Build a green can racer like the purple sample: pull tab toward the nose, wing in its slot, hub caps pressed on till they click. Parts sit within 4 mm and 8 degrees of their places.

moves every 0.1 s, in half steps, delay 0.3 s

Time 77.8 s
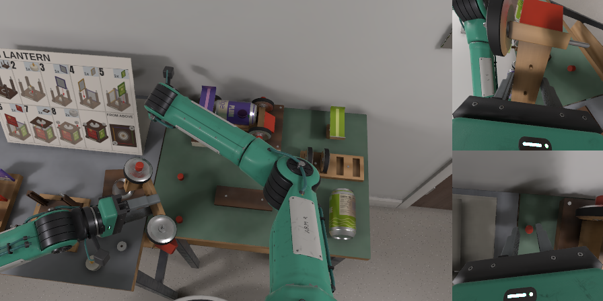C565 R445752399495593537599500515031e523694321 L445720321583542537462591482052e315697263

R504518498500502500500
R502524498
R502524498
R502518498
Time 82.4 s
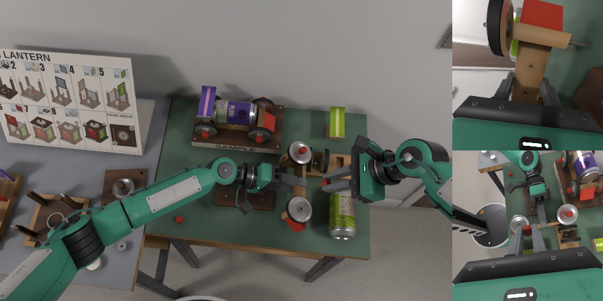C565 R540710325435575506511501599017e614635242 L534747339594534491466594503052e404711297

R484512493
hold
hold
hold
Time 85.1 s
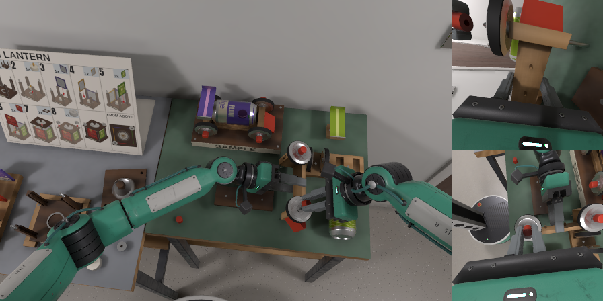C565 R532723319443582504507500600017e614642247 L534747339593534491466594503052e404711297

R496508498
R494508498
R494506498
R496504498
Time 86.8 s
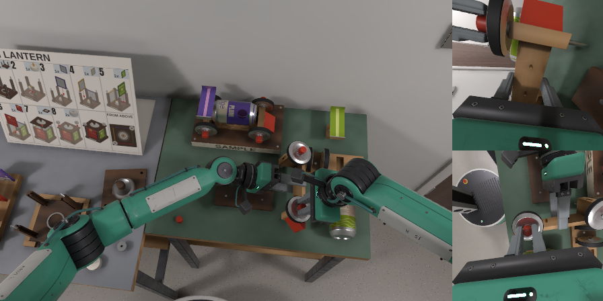C565 R530729319465594504508499600017e612652253 L534747339594534491466594503052e404711296

R490526499
R488526497
R498498500 L498498500
R498498500 L498498500500500500500
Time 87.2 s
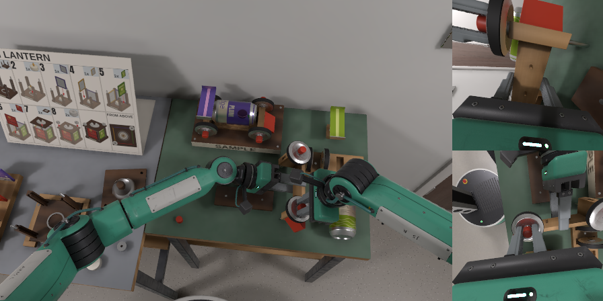C565 R530731319465594504508499600017e612653253 L534747339593535491465594502052e404711297

hold
hold
hold
hold
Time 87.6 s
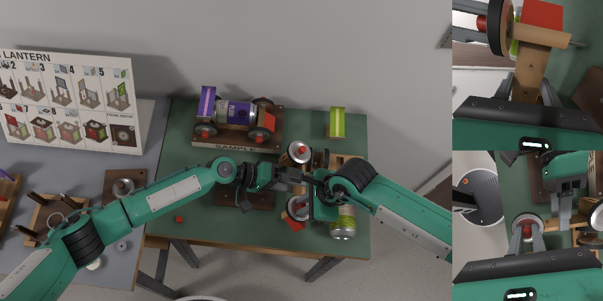C565 R530731320465594503508499600017e612654254 L534747340593535491465594502052e404711297

R498500496500500500515
hold
hold
hold
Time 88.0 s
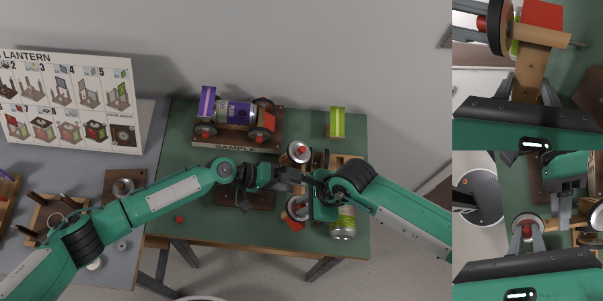C565 R530731319465594504508499600016e612654254 L534747340593535491465594503052e404711297

hold
R500492498
R502484496
R508470496500504500500
R518458499498508502500
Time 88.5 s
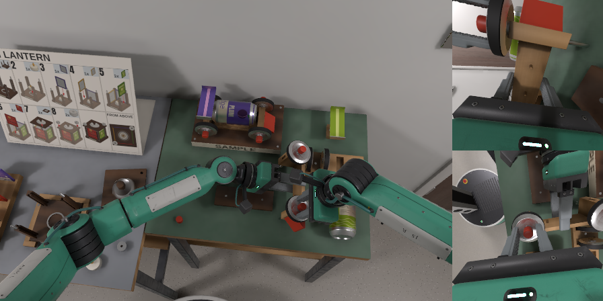C565 R530731319465594504508499600032e612653253 L534747340593535491465594502052e404711297

R530454504490524503500 L498496496
R540452510482546507500 L498492496
R541456516475562511500 L498480498
R539466518473572513540 L496464498504502500500
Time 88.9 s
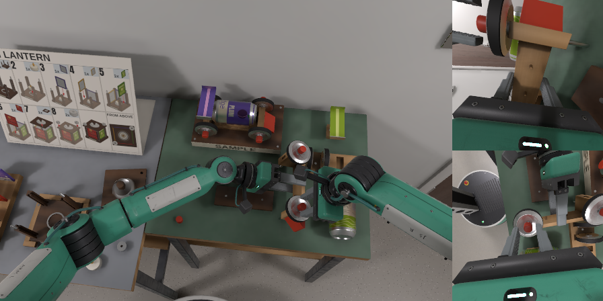C565 R532726319464593504511500599031e613649251 L534747340593535491465594502052e404711297

R537476524469576512540 L490456499516506505500
R533486528469572512540 L482456501534514508500
R528492532467570512500 L476462501547520513500
R526498535465572512500 L472466498557526517500e475440547
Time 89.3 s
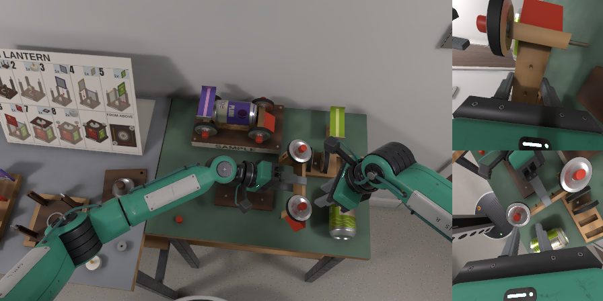C565 R541717323460591504552519583038e614640246 L534743339593535491465594504052e402710298

R524506539463574512500 L468470498561532519500e477434547
R520512539463572512500 L468472500561534519500e484436541
R516514539463570512500 L466474502561538519500e486436537
R510516539463568512500 L466474500559540521500
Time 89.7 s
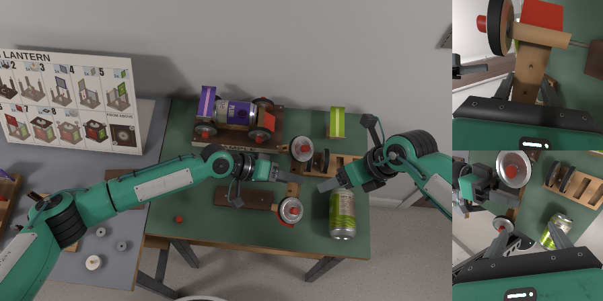C565 R548715330454588504583542536078e614641247 L529735340588547492459582540052e396699307

R508522538461570512500 L466476500557542521500
R508524536459568514500 L466478500553546521500
R506526536457568514500 L466480500551548521500
R504528534457566514500 L466484500549548523500
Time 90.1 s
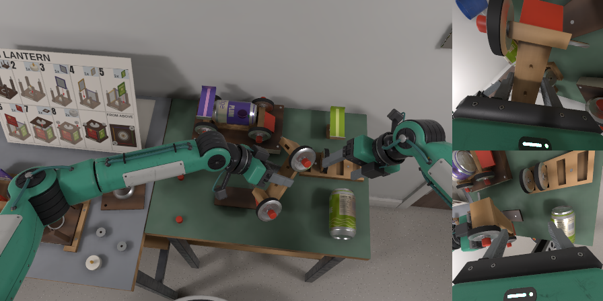C565 R552719340448585505582552475078e613649252 L522730341577564495467547582052e392685316

R500530532457566514500 L466486500547550523500e507446516
R500532532455566514500 L466486500543554524500e511444515
R500536530455562512500 L464488500541556524500e513450513
R498540528455558512500 L464492502539558524500e512456509
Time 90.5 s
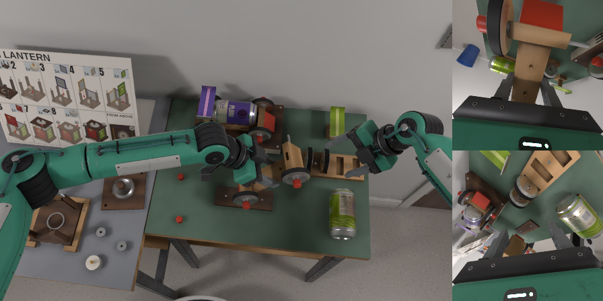C565 R554725349442581506550541424078e611658257 L515727341563578497497506600052e390673320

R499542526463548510500 L464494502535560524500e516460507
R499544522478532507500 L464494500533562526500e520458507
R497536514490516503500e487524521 L466496500529562526500e522464505
R498520506 L466496500525562525500
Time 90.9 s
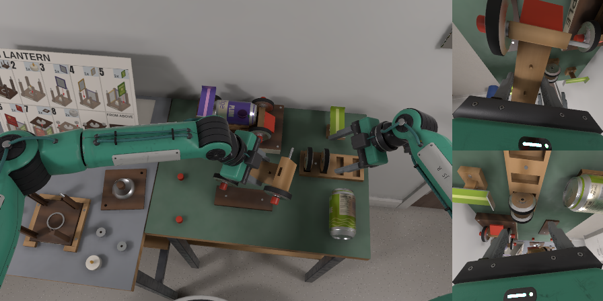C565 R554734356437578506504512401078e607666264 L507725342546589500541479589052e392661323

R500504500 L468496500521556523500
R498500496 L470496500517552521500
L478496499511538517500
L488496499508518508500
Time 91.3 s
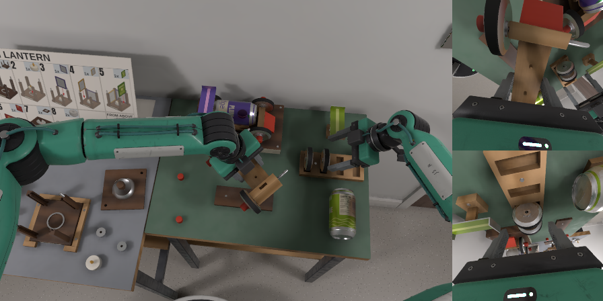C565 R554742360435576507489500401078e605670268 L500724343528596502581475553052e395653324

L496498498504506502500
hold
hold
hold
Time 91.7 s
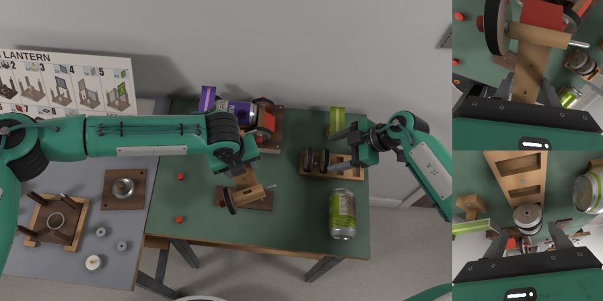C565 R554742360436576507489500401078e605670268 L496724343517598504595482526052e397649324

hold
hold
hold
hold
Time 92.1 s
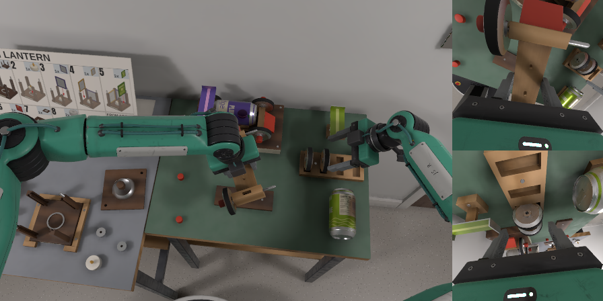C565 R554742360436576507489500401078e605670268 L496724343517598505595482525052e397649324

R494506498
R486518497498502500500
R482528495
R480534497
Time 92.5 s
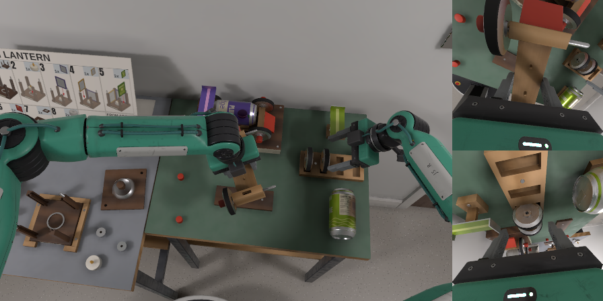C565 R554742360436576507489500401078e605670268 L496724343517598505595482525052e397649324

R486534497
R494528496
R496516496
R498506498
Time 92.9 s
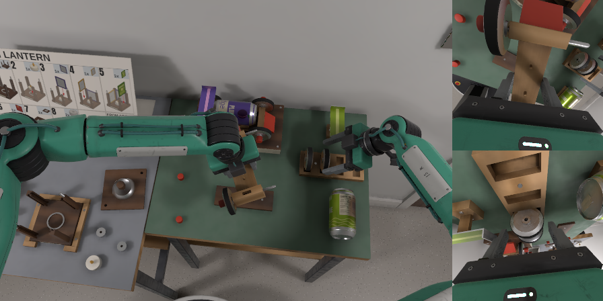C565 R551748360436576507488499401078e603673269 L496724343517598505595482525052e397649324

hold
R498498498
R498498498500500498460
R498498498500500498460
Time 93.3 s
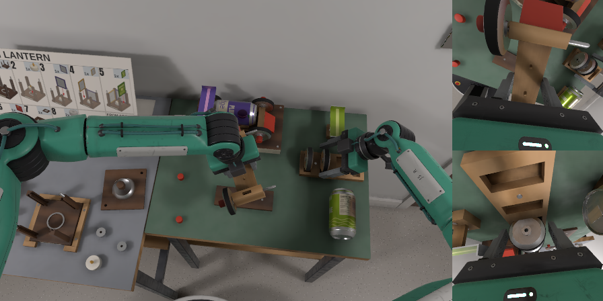C565 R550753359436576507488499401078e602676269 L496724343517598505595482525052e397649324

R498496498500500500460
R498496498502500500490
R498496498502500500490
R498496498500500500490
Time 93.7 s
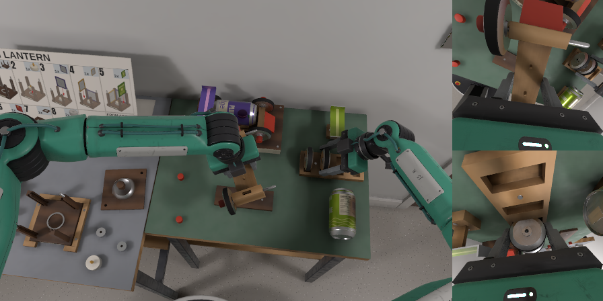C565 R550753359436577507488499401065e602676270 L496724343517598505595482525052e397649324

hold
R498498498
hold
hold
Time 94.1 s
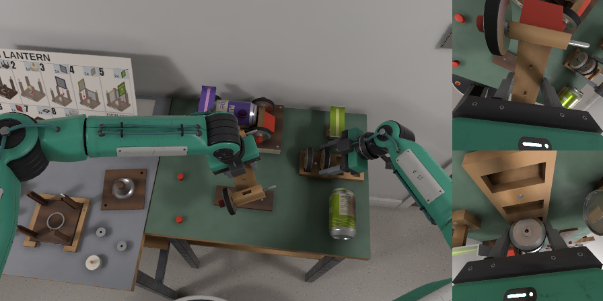C565 R550753359436576507488499401064e602676269 L496724343517598505595482525052e397649324

hold
R498484496
R498470496
R496450498
R488434495500496498500
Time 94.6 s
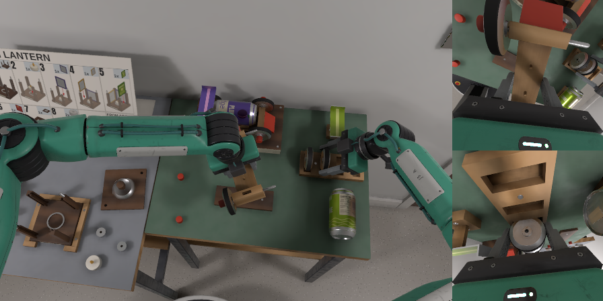C565 R550753359436576507488499401064e602676270 L496724343517598505595482525052e397649324

R478422491500490494500 L496496498
R465416486502484492500
R451416481503480490500
R439420477503478490500
